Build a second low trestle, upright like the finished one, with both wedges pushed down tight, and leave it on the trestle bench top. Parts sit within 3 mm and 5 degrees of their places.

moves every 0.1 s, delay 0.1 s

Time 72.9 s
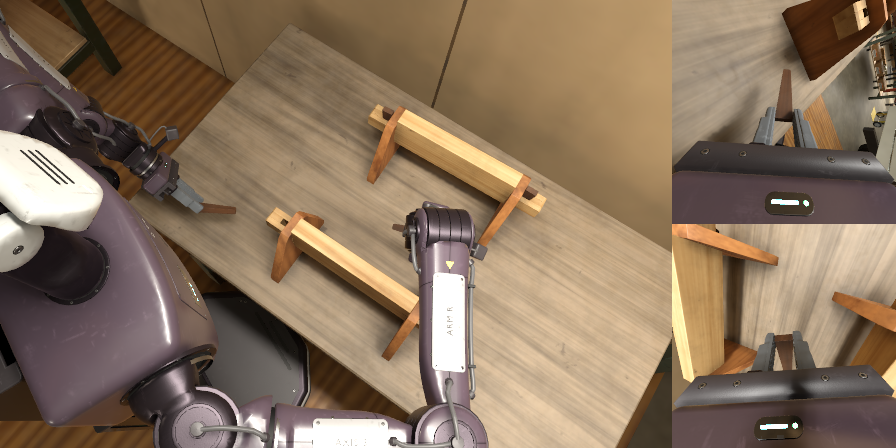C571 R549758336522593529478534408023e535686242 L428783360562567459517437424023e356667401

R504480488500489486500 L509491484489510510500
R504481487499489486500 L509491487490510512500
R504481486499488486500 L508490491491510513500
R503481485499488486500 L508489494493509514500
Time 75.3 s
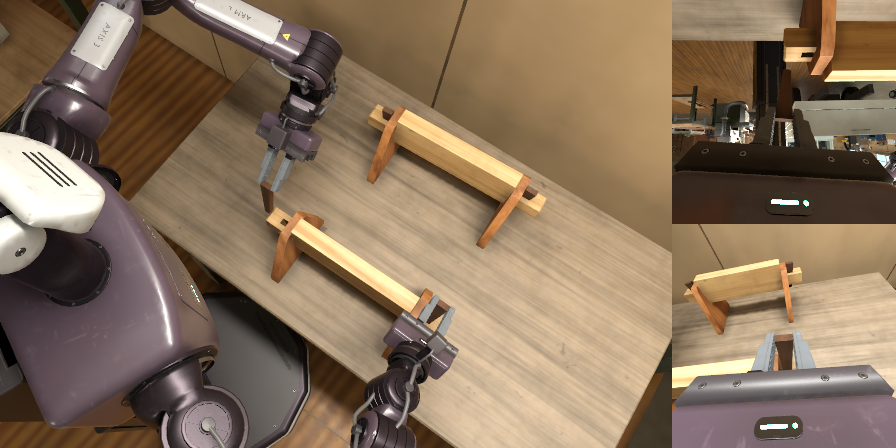C571 R551746300549549572580506441023e501677183 L472742354459562433581491442023e431665408

L509509492e512501493
L501503497
hold
hold
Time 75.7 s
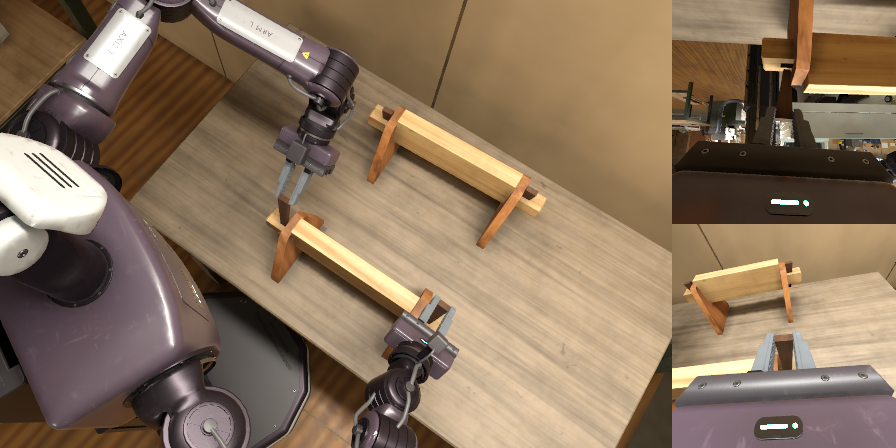C571 R551746299549549572580506441023e501677183 L478747350459562433582493444023e437665405

hold
hold
hold
R499499501
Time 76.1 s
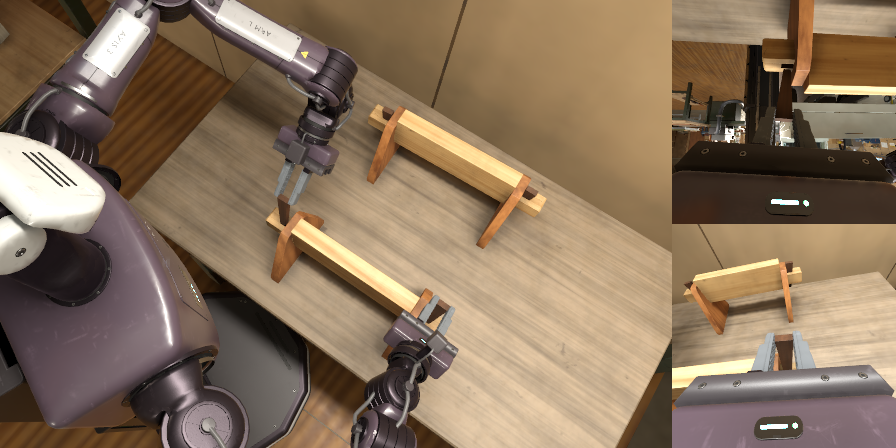C571 R551746300549549572580506441023e501677183 L478747350460562433582493444023e437665405

hold
hold
hold
R497500501 L499501500500500501500
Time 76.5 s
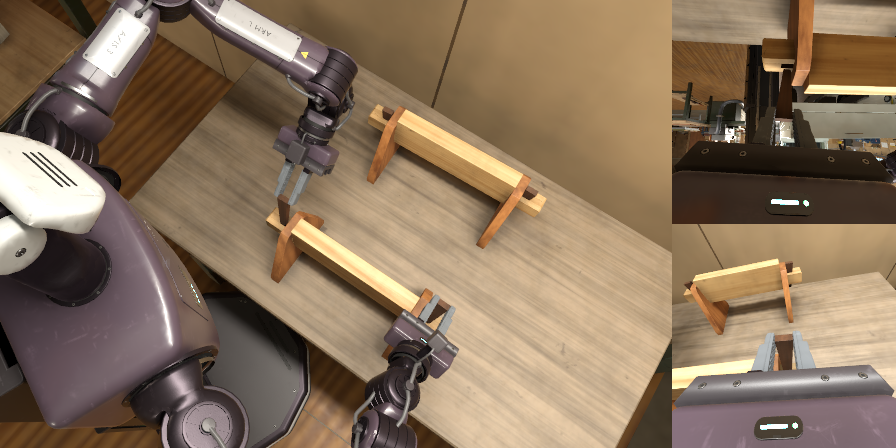C571 R551746300549549572580506441023e502677183 L478747350460562433582493444023e437665405

R496501501 L499502500
R496502501 L499502500500499501500
R496502501500500501500 L499503500500499501500
R497502500 L499503501
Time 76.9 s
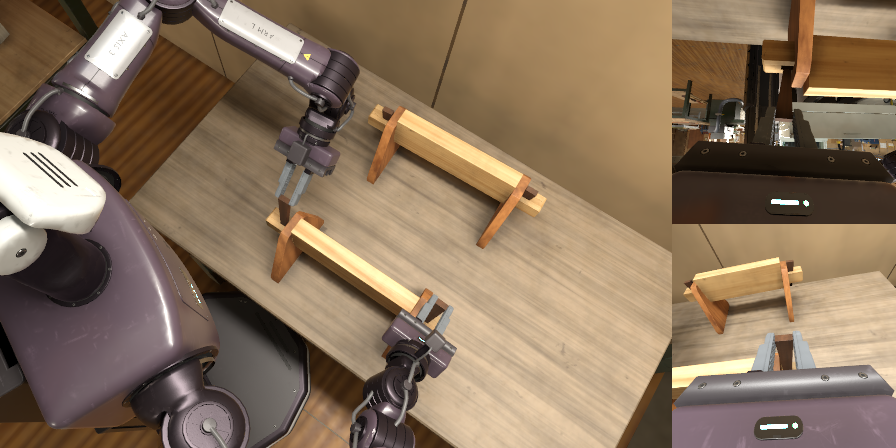C571 R550747300549549572580507441023e502677183 L478748350459561433583494444023e438666405

R499503500 L499503501
R500502502 L499502501
R500500503 L500501502
R499500501502500499500 L499500501502500499500
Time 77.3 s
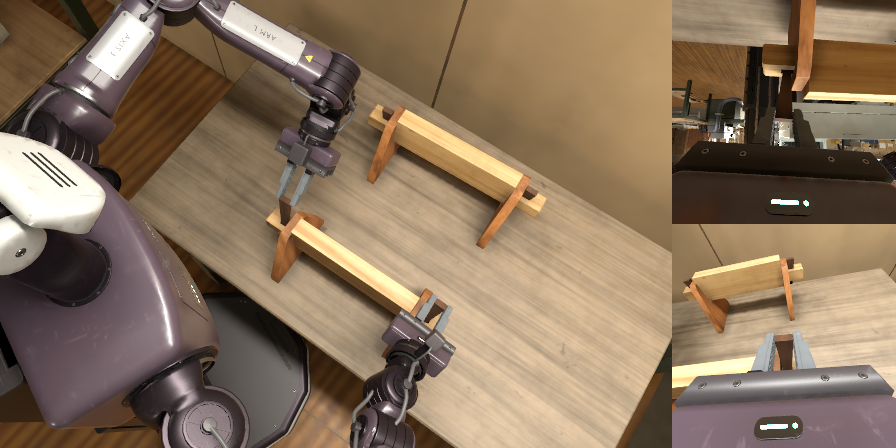C571 R550748301549549572580507441023e503678184 L478749351459561433583494444023e439666404

R498500499504500497500 L498501499504500497500
R495500496507500495500 L495501496507500495500
R493501494510500493500 L493502494510500493500
R493503492511500492500 L493503492511500492500
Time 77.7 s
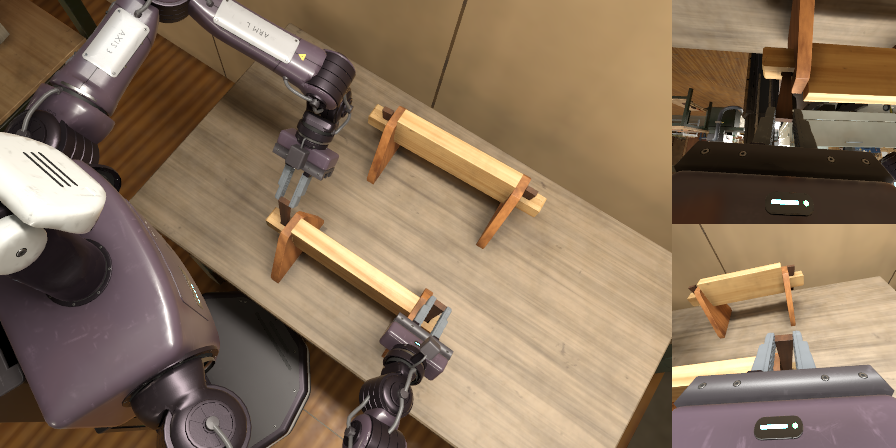C571 R549748300551540576581508441023e503678184 L478749350462569438583495444023e437666406

R493504492510500492500 L493504493511500493500
R495504495506500495500 L496504496507500495500
hold
hold
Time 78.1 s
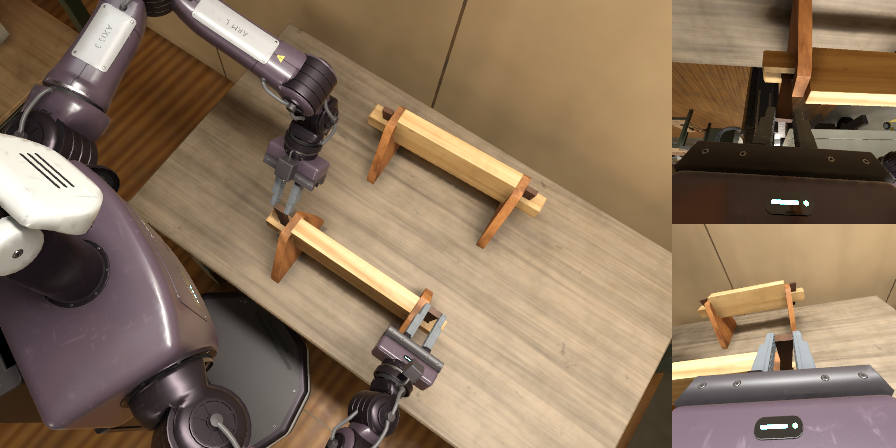C571 R547749297554525580581507442023e506681186 L476750347469579447582494443023e431665408

R499503500
R499504500 L499502500
R498510500 L499508499501499499500
R497517501499500500500 L499516498502499499500
R497523501 L500521499
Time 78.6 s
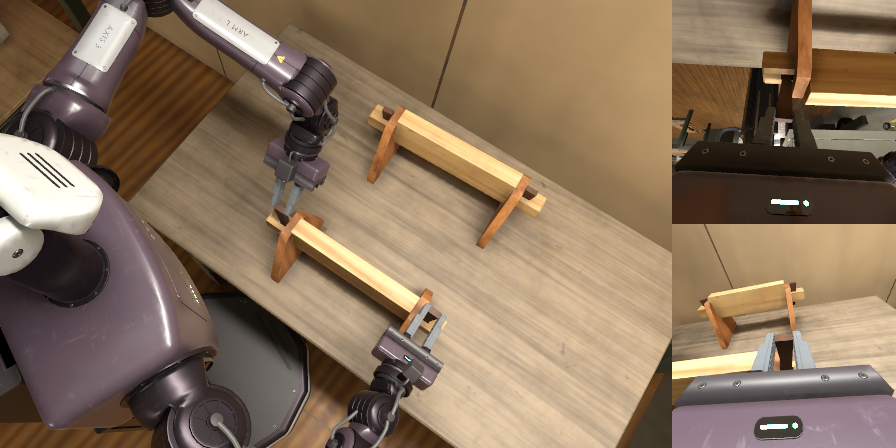C571 R547750297554525580581507442023e506682186 L476751347469579447582494443023e431666408

R497525501499500501511 L500522499501500500511
R497518500 L500515500
L499506500
hold
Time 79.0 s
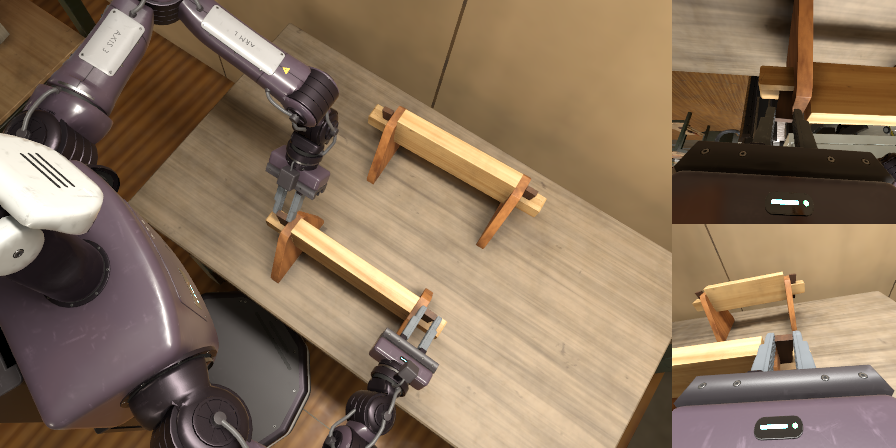C571 R547757298555524580581507442023e510687190 L476759347469580448582495443023e434669407

hold
hold
hold
L499500500
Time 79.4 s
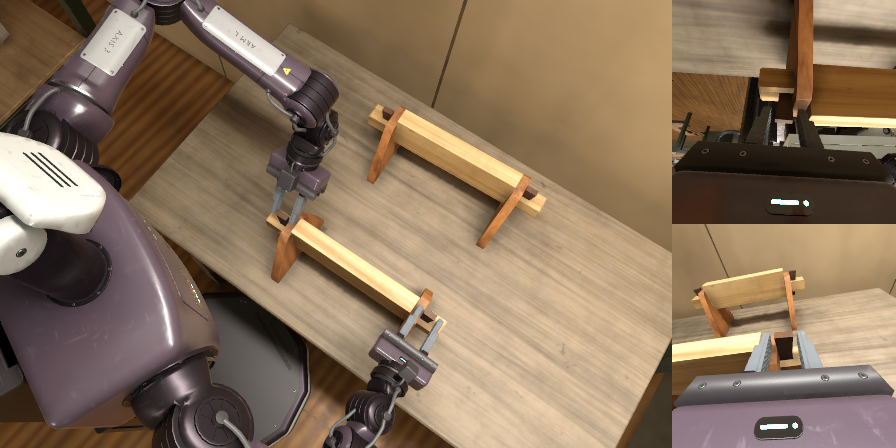C571 R547759297554526580581507442034e510687190 L476759347469580448582495444034e433669408

hold
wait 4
L498500501
hold
hold
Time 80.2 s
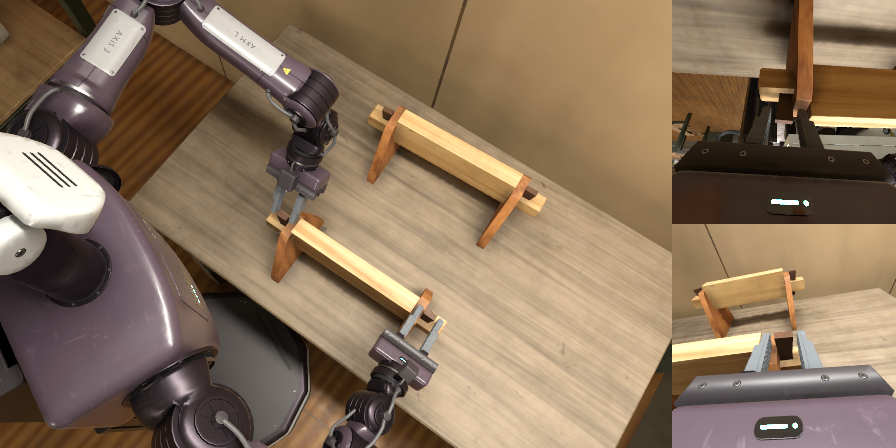C571 R547758297554526580581507442034e510686190 L476760347469580448582495444034e433669408

hold
R499494501497500502500 L497489499500500501500
R499488502493500504500 L496480498501500502466
R499482502490499505500 L496485497502500502500
R499480501488499506466 L495494496501501502500
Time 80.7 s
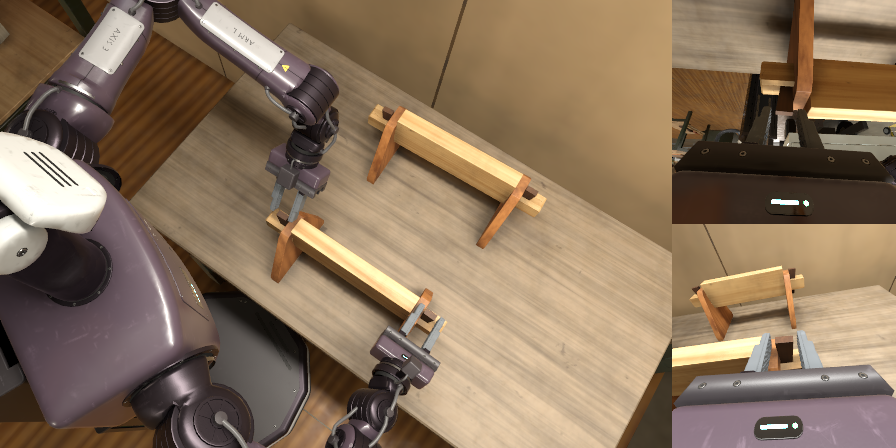C571 R547756298554532578581507442034e508683188 L476755347468580449582497444034e433667408

R499488501486499508500 L496499496501501502500
R498498502486499508500 L497500498
R499503502486499508500
R499503501486499508500
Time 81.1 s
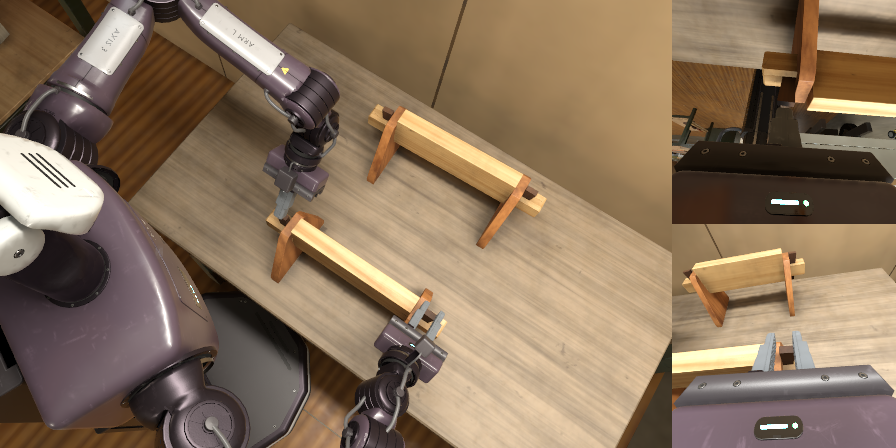C571 R547751298548552571581504442014e502677183 L475754345466580450582500443000e434667407

R498503500486499508500
R498503500486499507500
R498502500488499506500
R499501500491499504500
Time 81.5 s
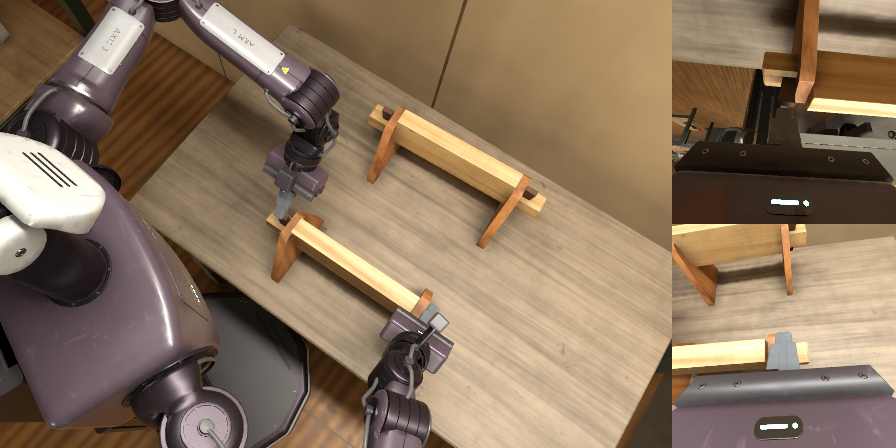C571 R547753299540570559582501442000e507678186 L475754345466580450582500443000e434667407

R499501499495500502500
R498501499498500501500 L499501499
R498505500 L498507499
R498510500 L498513500
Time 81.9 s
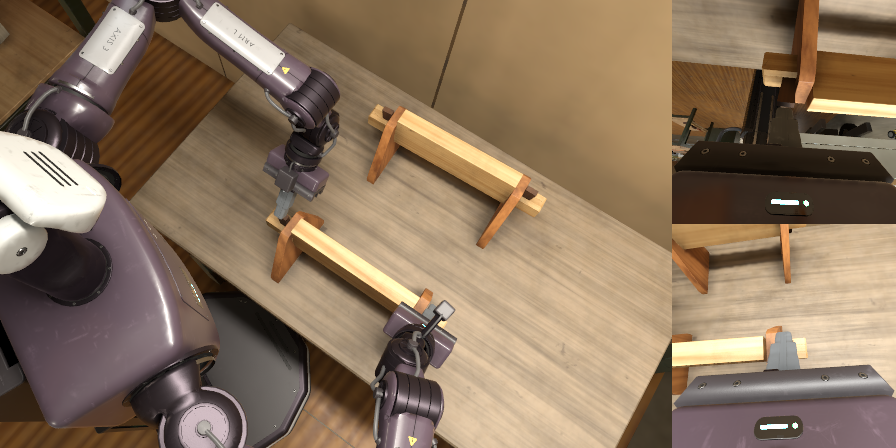C571 R547753298537577553582500443000e510679189 L475754345466580450582500443000e434667407

R498512500 L499514501
R498514499 L500514502
R499514499 L499510502
R499513499
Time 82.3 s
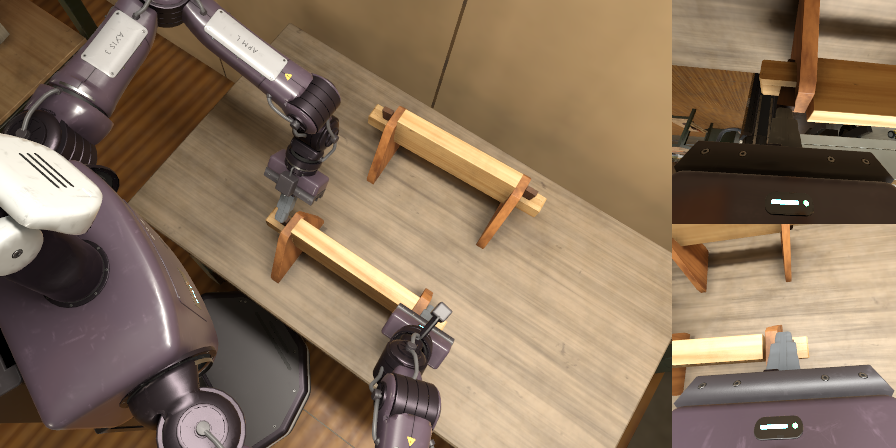C571 R547757299537576553582500443000e511680190 L475759345466579450582499443000e436669406

hold
L499507502502500501500
Le505499497
hold
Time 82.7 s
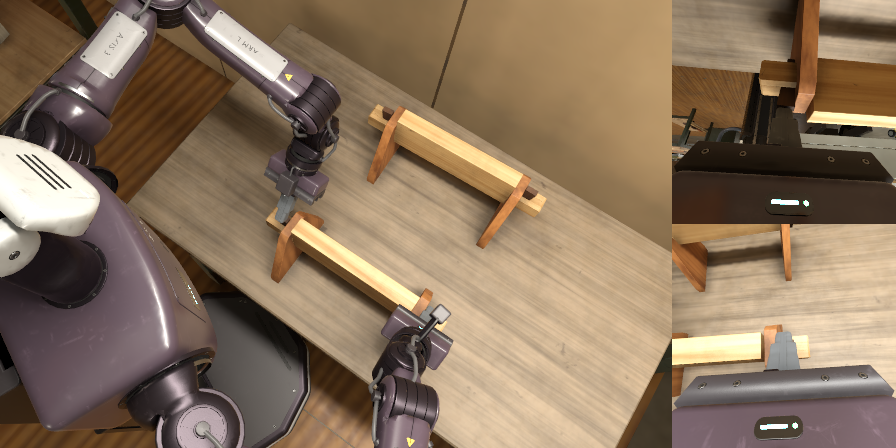C571 R547758298538575554582500443000e511680190 L475759345466579450582499443000e436670406

hold
R497489496499500500500 L499493503501500500500
R496470493500500500540 L500480504500499500540
R503459490502498500540 L501469503500494500540
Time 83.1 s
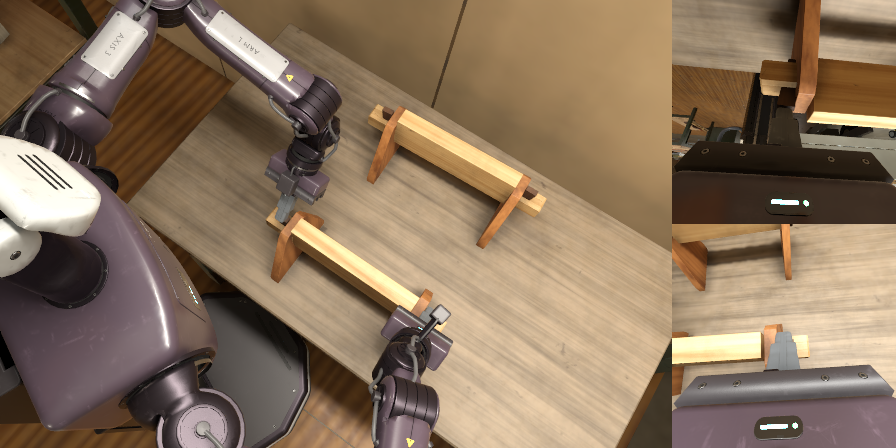C571 R547757298537576553582500443000e510680189 L475758346465579450582500443000e436668406

R510461484503497501540 L499466502500488500540
R513464480502497502540 L500468500500484499540
R514466478501498501540 L501472499500483500540
R513468478499501499540 L503474500500482500540
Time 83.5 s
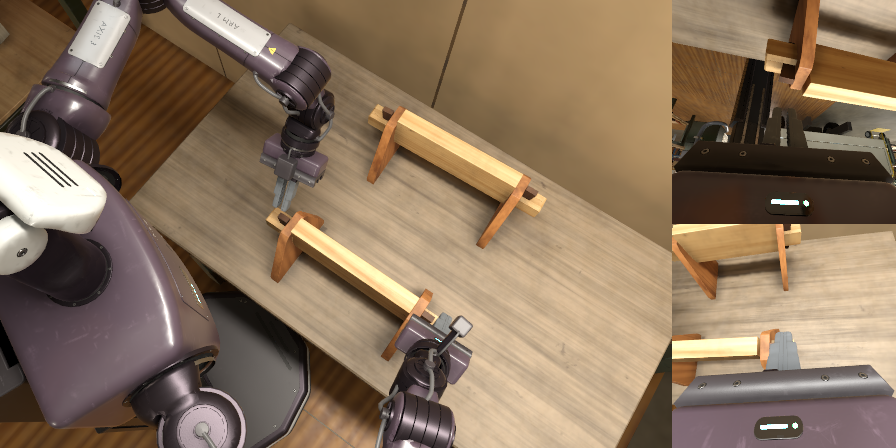C571 R551740291534575557584503445006e501675182 L476744346474579445590500457015e426665410

R512471479498503498540e489504494 L503474500500482500540e473497507
R507476482498503498540 L502474500500482500537
R503482486498502499531 L501475499499483500500
R500491493 L500479499499486500500
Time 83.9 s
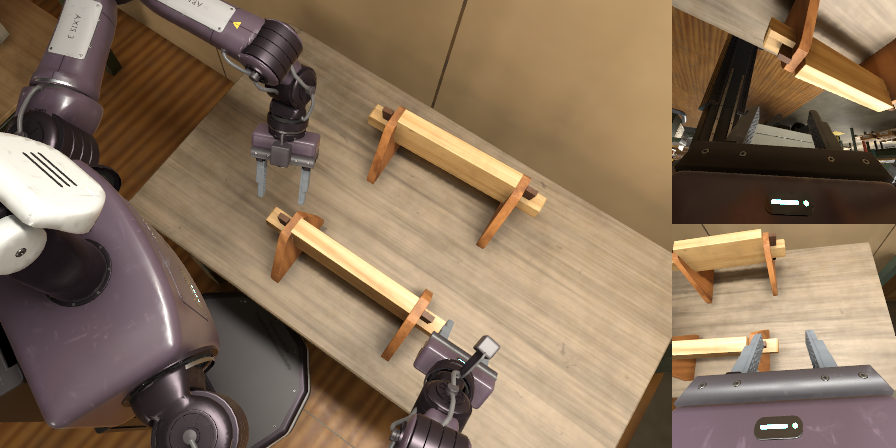C571 R556728282537575555582501443063e494676178 L478733346490579440599500483072e413664414

L500484500500490500500
L501492500500495500500
R499500500 L500498500
hold
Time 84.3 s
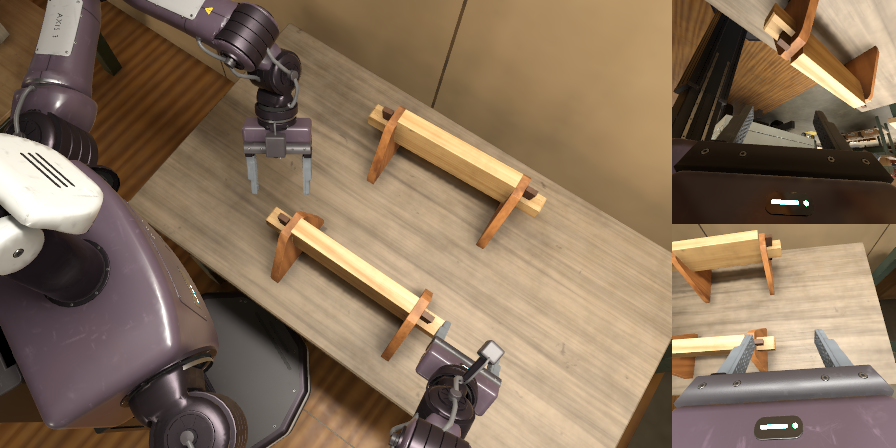C571 R556725280538576554582500443080e493676178 L478726346499579439600500499080e407664415

L498500500500500500500
hold
hold
hold
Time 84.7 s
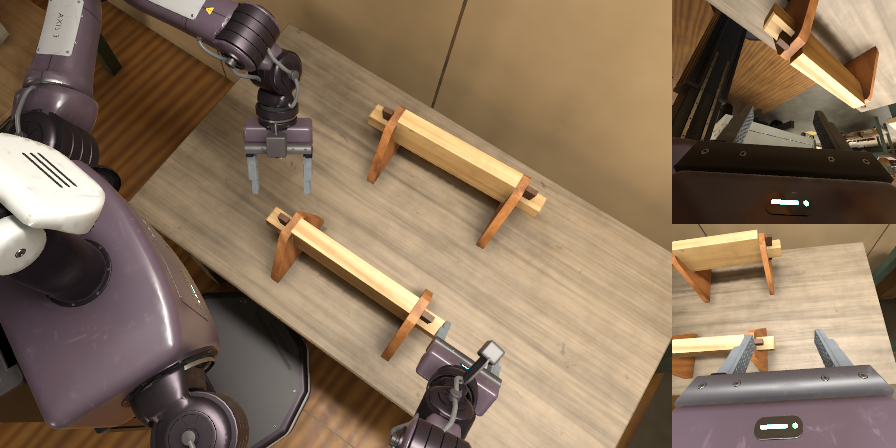C571 R556726280538576554582500443080e493676178 L478726346499579439600500499080e406665415

R498499500
hold
hold
hold
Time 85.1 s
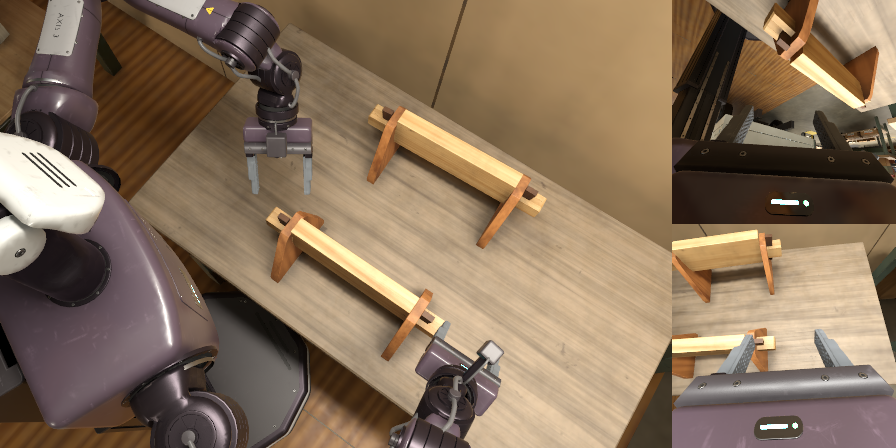C571 R556726280538576554582500443080e493676178 L478726346499579439600500499080e406665415

hold
hold
hold
hold
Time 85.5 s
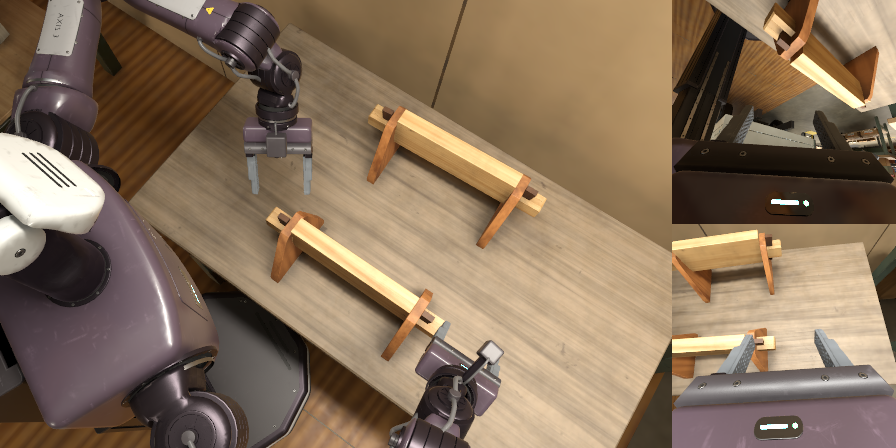C571 R556725280538576554582500443080e493676178 L478726346499579439600500499080e407665415

done
